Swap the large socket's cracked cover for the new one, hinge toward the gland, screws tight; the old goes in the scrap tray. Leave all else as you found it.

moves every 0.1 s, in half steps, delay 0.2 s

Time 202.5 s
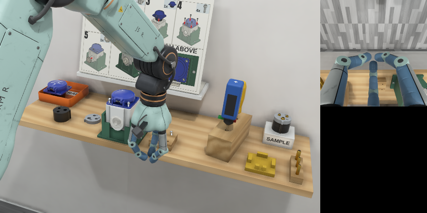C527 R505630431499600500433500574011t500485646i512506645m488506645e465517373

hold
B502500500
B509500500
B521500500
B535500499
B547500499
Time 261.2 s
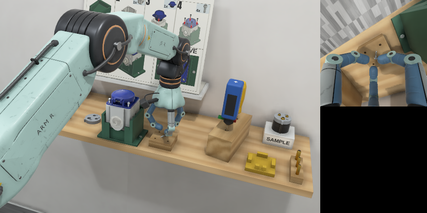C527 R516638476500600499483501598019t500482632i515509633m485509632e477551402

hold
hold
hold
hold
R502498501
R501498503
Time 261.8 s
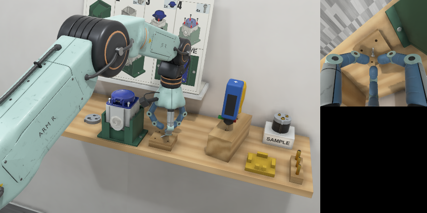C527 R517639477500600500489500599019t500482632i515509633m485509632e478553403

hold
hold
hold
R503510499
R503518499500498500500
R503520499
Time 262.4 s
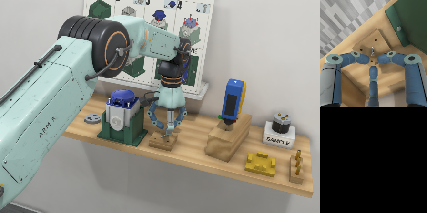C527 R517638478500600500489500599019t500482632i515509633m485509632e478554403

R503516499
R502514501
R500512500
hold
hold
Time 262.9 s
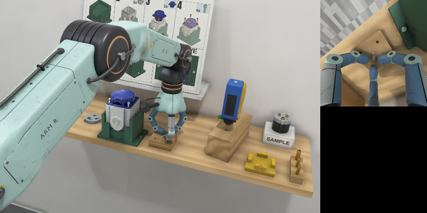C527 R518643477500600500488500599019t500482632i515509633m485509632e479556404

hold
Rt500504500i496498500m504498500
hold
Rt500504500i496498500m504498500
Rt500504500i495497500m504498500
Rt500504500m504498500
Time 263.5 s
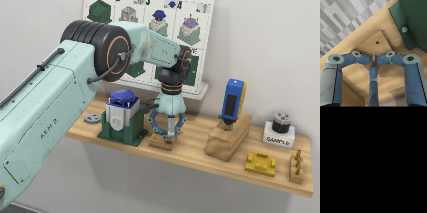C527 R518644477500600500488500599014t500485632i513507633m487507633e478556404

Rt500502500i499500500m501499500
Rt500500499i498499497m501499498
hold
Rt500502499i497497498m502499499
hold
